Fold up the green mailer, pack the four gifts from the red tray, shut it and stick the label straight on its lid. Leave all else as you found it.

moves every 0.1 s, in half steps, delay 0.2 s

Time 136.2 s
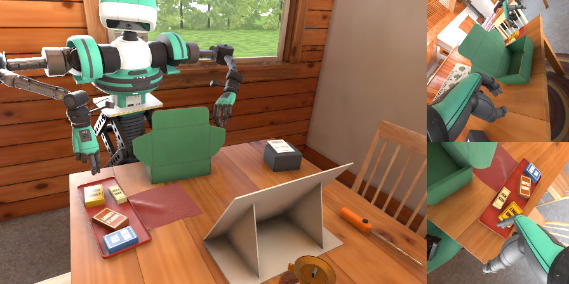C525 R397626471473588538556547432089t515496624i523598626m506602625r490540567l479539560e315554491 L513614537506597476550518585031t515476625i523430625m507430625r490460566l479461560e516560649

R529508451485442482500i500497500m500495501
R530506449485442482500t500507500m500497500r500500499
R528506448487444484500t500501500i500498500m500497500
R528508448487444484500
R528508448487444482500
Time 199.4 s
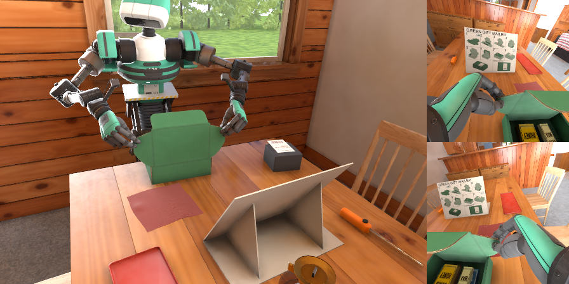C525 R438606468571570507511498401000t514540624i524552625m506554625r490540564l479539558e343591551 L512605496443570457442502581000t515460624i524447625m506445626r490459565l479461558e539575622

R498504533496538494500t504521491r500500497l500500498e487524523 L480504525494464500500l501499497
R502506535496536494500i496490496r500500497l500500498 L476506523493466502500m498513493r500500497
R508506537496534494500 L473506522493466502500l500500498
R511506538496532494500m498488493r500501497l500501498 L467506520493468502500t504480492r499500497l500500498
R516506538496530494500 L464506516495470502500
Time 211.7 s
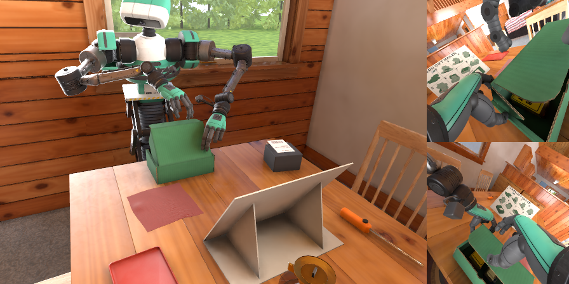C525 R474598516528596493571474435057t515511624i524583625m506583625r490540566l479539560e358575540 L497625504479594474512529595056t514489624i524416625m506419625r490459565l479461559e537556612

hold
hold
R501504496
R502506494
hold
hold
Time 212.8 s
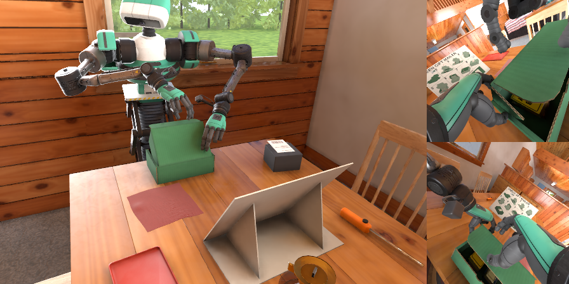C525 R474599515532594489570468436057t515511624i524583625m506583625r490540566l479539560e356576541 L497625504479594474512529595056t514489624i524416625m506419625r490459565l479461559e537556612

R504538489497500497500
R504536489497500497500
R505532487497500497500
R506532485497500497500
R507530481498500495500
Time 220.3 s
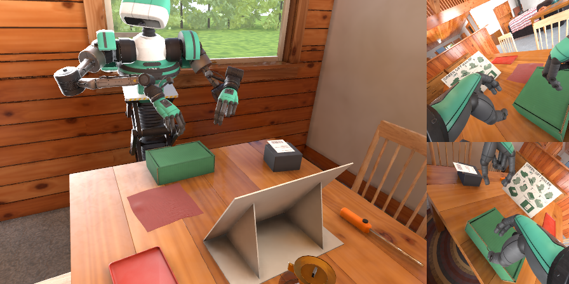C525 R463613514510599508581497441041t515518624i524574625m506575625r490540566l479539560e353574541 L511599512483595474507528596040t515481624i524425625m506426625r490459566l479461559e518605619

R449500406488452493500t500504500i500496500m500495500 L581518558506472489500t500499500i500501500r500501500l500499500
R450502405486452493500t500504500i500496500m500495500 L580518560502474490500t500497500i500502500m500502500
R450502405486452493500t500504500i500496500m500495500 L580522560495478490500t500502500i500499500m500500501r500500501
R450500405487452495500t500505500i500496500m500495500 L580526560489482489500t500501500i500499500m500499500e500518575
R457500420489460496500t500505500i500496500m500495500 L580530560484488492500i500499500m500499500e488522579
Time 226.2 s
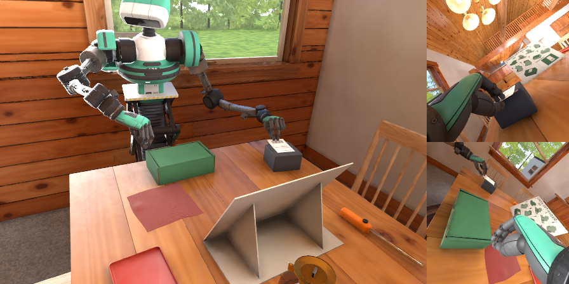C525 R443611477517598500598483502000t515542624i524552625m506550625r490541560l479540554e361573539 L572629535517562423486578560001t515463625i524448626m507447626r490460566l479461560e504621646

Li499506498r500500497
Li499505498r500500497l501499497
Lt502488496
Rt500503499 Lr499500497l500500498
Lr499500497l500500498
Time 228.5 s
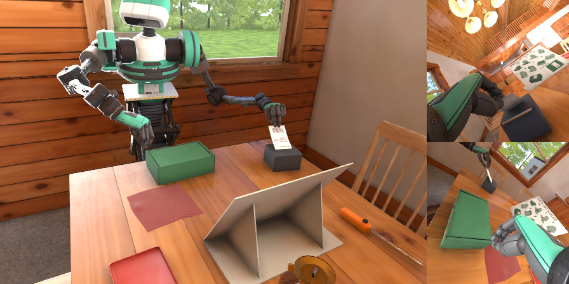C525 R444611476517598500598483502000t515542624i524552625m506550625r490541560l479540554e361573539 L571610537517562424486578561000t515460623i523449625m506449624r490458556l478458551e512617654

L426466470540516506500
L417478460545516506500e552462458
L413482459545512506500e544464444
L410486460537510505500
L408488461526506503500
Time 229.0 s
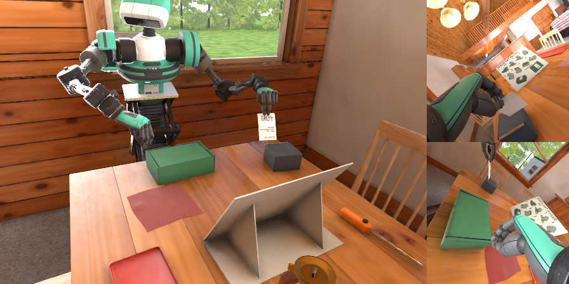C525 R443611477517598500598483502000t515542624i524552625m506550625r490541560l479540554e361573539 L554599533507583445492556583000t515460623i523449625m506449624r490458556l478458551e524607649

L404494460516500502500
L401498461504496500500
L399504462494490500500
L398510464484486498500
L396510463478482496500
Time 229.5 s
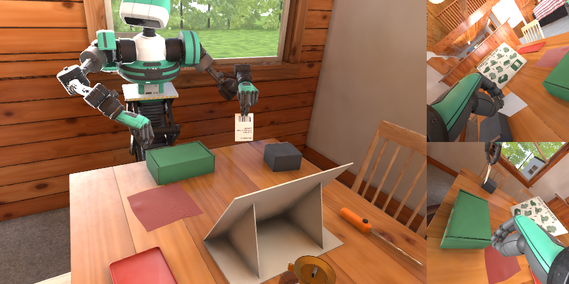C525 R444611476517599500598483502000t515542624i524552625m506550625r490541560l479540554e361573539 L529597523506591459492541591000t515460623i523449625m506449624r490458556l478458551e523607636

L396510463476482495500
L396510463476480495500t501491497i499506498m499505498r499499500
L396512463476480495500
L396512463476480495500e406532471
L398512464477480493500e435516469
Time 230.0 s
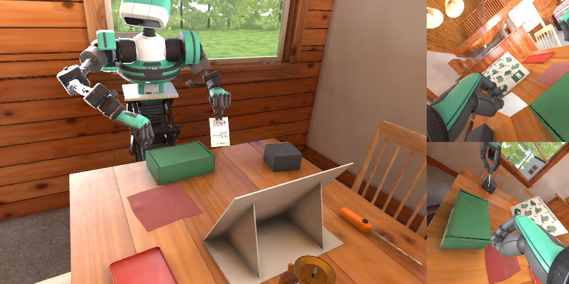C525 R444611476517599500598483502000t515542624i524552625m506550625r490541560l479540554e361573539 L502599513516582445479558579000t515460623i524449625m506449625r490457556l478458551e502620629

L398512464477480493500e461500462
L399514462477480493500e476490450
L397512462474480495500e478480438
L412510467478484496500e480478439
L451504482488492498500e488484464
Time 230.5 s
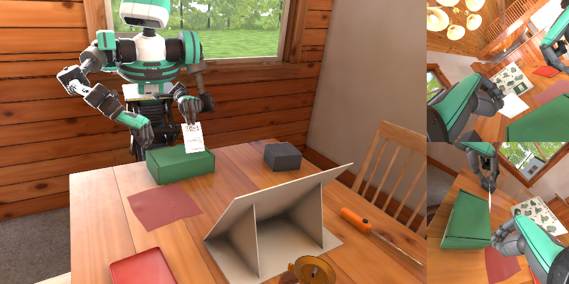C525 R444611477517599500598483502000t515542624i524552625m506550625r490541560l479540554e361573539 L476601502531568433470573561000t515460623i524449625m505449625r489457556l478458551e490620618

hold
L502502501500500500500
hold
hold
L493538506502502494500
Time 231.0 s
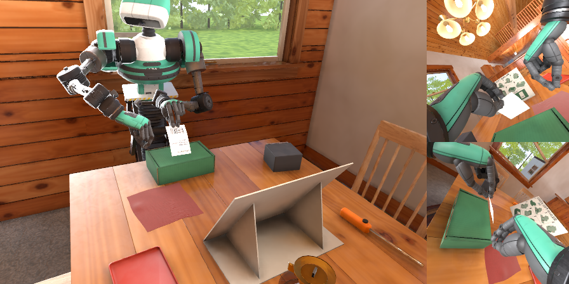C525 R444611477517598500598483502000t515542624i524552625m506550625r490541560l479540554e361573539 L467602499536562430468579553000t515460623i524449625m505449625r489457556l478458551e488618613

R506502502 L486570514506504489500
R538510512500500504500 L485574522505504491500
R570518524498500510500 L486556525
R589524531500500513500e560490495 L489548524
R586522528500502511500e561486497 L492544521500500500500t500490496e504506517
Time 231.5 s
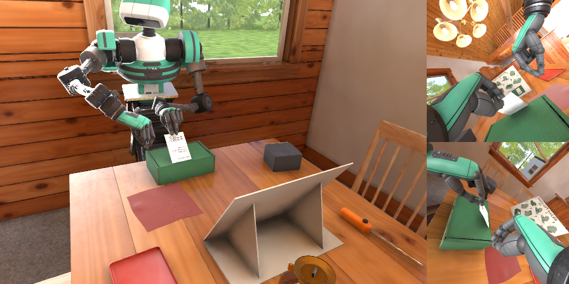C525 R448613478515599501599485502000t515542624i524552625m506550625r490541560l479540554e366573539 L465613502538562431473579556000t515460623i524449625m505449625r489457556l478458551e489621619

R553514518500502506500 L491542518
R519504507 L490536515
L492526510
hold
hold
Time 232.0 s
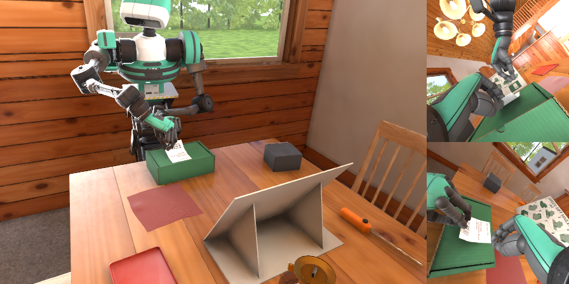C525 R462616483509600500600491501000t515542624i524552625m506550625r490541560l479540554e374571538 L462623507538562431473579556000t515461623i524449625m505449625r489457556l478458551e489622623

hold
R529522515500500506500 L498500506
R552540526500500513500 L497500509
R557548530500498513500 L497502507
R542542520498500510500
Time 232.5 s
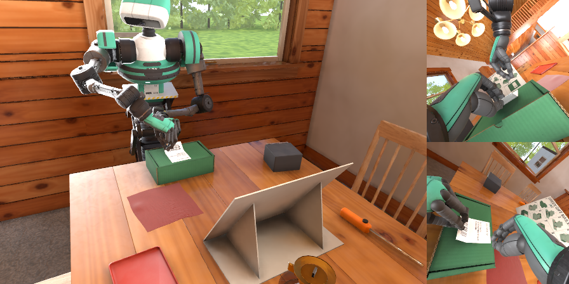C525 R465619485506600500600494501000t515542624i524552625m506550625r490541560l479540554e380572539 L462624508538562431474579556000t515461623i524449625m505449625r489457556l478458551e489622623

R520540510
R506534502499500502500
R499522502
Rt500506498i499497499m500497498l500500501
Rt501511496i499495498m500495497l500501500
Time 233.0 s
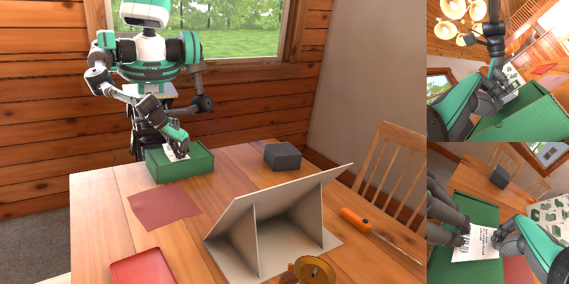C525 R472627488500600500600500502000t515542624i524551625m506550625r490541560l479540554e387574541 L462624508538562431474579556000t515461623i524449625m505449625r489457556l478458551e489622624

R500512500t502514495i498494498m499493497r500501498l500501498
hold
Rr500501497l500501498 Lt500492497i499504498m500503498
Rl500501498 Lt500497499i499501499m500501499
Rr499501498 Lt500501500i500499500m500499500
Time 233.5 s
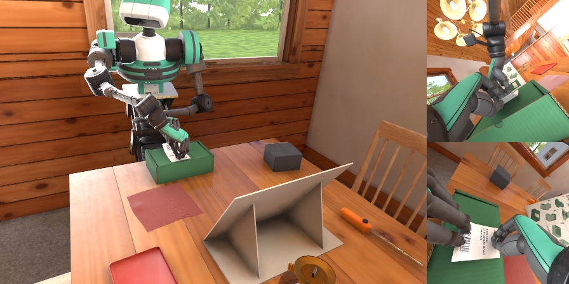C525 R472628488500600500600500502000t515543624i523550625m506549625r490542559l478541553e386574541 L462624508538562431474579556000t515461623i524449625m505449625r489457556l478458551e489623624

Li500499500m500499500
Lt500502500i500498500m500498500
Rr500500499 Lt500503500i500497500m500497500
Lt500507500i500492500m500492500r500501501l500501501
Lt500510500i500490500m500491500r500500503
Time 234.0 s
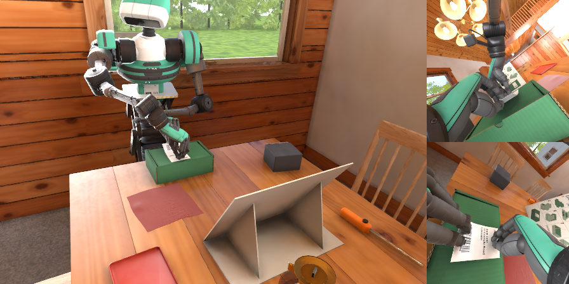C525 R472628488500600500600500502000t515543624i523550625m505549625r490543556l478542551e386574541 L461624508538562431474579556000t515463623i523447625m505447625r489457556l478458551e489623624

Lt500510501m500492501r500501504l501502505
Lt500508501m501496501r501503504l501501503
Lt500506501r500502506l501501506
Lr500501505
L499502504t500502500l500501504
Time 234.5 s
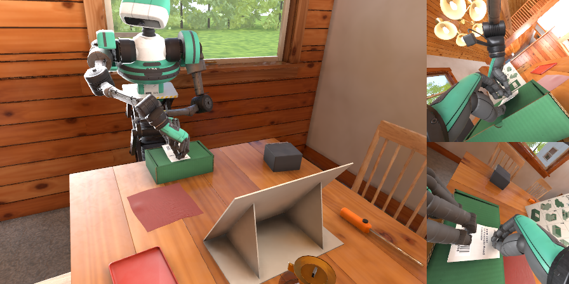C525 R472628488500600500600500502000t515543624i523550625m505549625r490543556l478542551e386574541 L462624508538562431474579556022t515474624i523437625m506437625r490460561l478460555e489623624

L490500520r500500502
L488498538504500501500t500496500
L502488541511500506500t500493500
L523474536521500512500
L552458528534500519500e521496506
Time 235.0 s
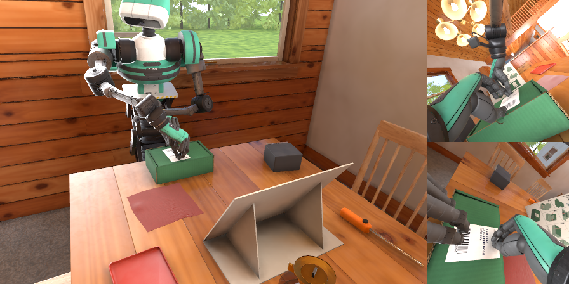C525 R472628488500600500600500502000t515543624i523550625m505549625r490543556l478542551e386574541 L460623514537563432473577557022t515475625i523437625m506437625r490460566l478461559e489624628

R503512503 L570448524542498524500e524490488
R509512522 L580442521546498526500e520484469
R509512544 L580442521548500526500e514480452
R495512558 L580444521548502526500e517472438
R481512561 L571448520546502526500e535458430
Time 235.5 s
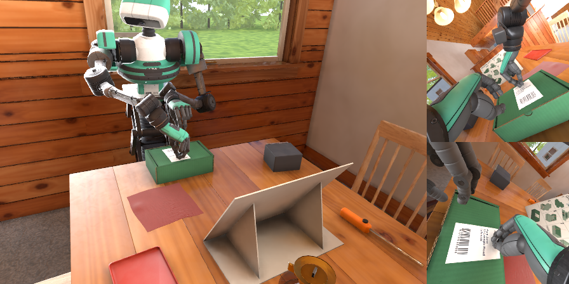C525 R473627491500600500600500502000t514544624i523550625m505549625r490543556l478542551e383575541 L475611522523588457460548578017t515470625i523437625m506437625r490460566l478461559e494621624

R471512560 L544466512530500516500e532462448
R468512556
R462508544
R458508527e449498500 L498504499500500500500
R460508500e464494499 L500502500
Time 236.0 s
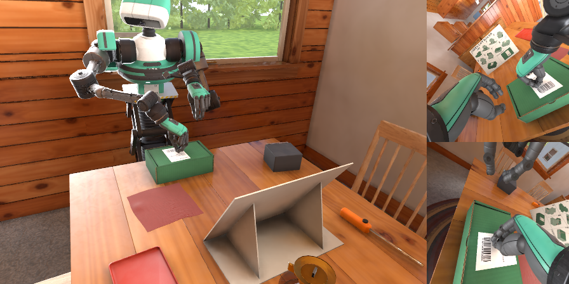C525 R468628505500600499600500502000t515544624i523551625m505549625r490543556l478542551e367578540 L486602526509598482455520587017t515470625i523437625m506437625r490460566l478461559e499615615

R469506475t502511496m500493497
R488506457t502512496m500495497
R509506448
R522506442t501512495m500495497
R527508440t501512495
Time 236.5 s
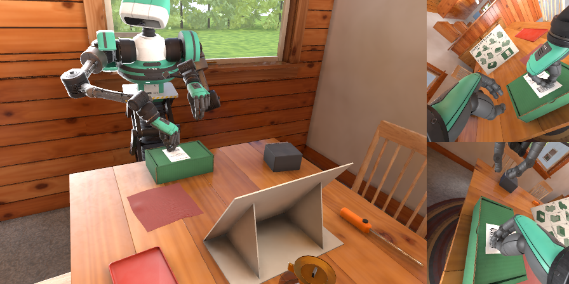C525 R462628501500600500600500502000t515544624i523551625m506549625r490543556l478542551e366577540 L486602526509598482455520587017t515470625i523437625m506437625r490460566l478461559e499615615

R529508440
R527508446
R516510463
hold
hold
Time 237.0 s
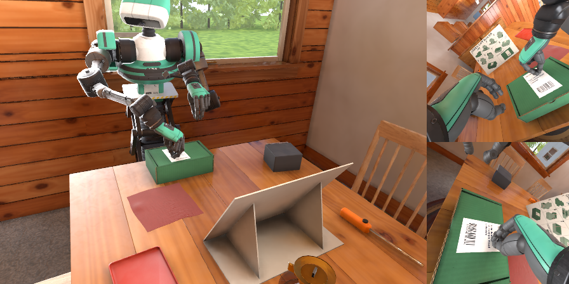C525 R468628488500600501600500502000t515544624i523551625m506549625r490543556l478542551e384574540 L486602526509598482455521587017t515470625i523437625m506437625r490460566l478461559e499615615

hold
hold
L501504498
L501504496
hold
L500504496
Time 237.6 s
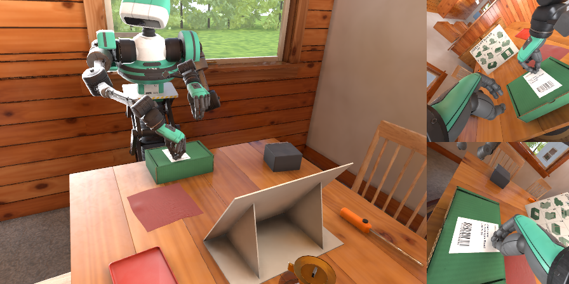C525 R469628487500600500600500502000t515544624i523551625m506549625r490543556l478542551e384574540 L486602526509598482455520587017t515470625i523437625m506437625r490460566l478461559e499615615

hold
L501504498
R497504497t501512495i499495498m499495497 Lt500503500i500497501m500497500
R493470495t500501499i500504501m500505500r500499502l500499501 Lt500509500i500491501m500491500
R484434496501502498500t500480502i502518502m500518502r500499504l501497503 Lt500514500i500486500m500486500
R456424497498508493500t500472502i501529501m501535502r500497507l501498505e427472484 Lt500517500i500484500m500483500
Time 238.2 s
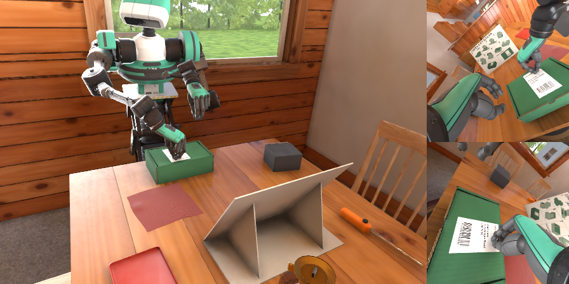C525 R468627487500600500600500502000t515544624i524551625m506549625r490543556l478542551e383573540 L486602526509598482455520587021t515471625i523435625m506436625r490460566l478461559e499615615

R426444498499512491500t500467501i500524500m500529501r500498507e395486489 Lt500514500i500486500m500486500
R404460494500516489500i499518498m500518498r500499505l500500503e383496499 Lt500509500
R398468492500516487500r500501503e384500508
R398468492500516487500m500502499r500500502l500500502
R398470494500516489500i500502500r500500501
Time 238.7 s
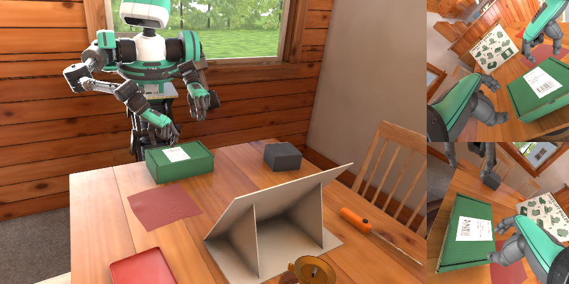C525 R453612485507600498599493492058t515510625i524582626m506584625r490540565l478540557e358570539 L486602526509598482455520587060t515491625i524415626m507415626r490460566l478461559e499615615

R398466492500516489500l500500502
R404470494500516489500
R439482497l501500501
hold
hold
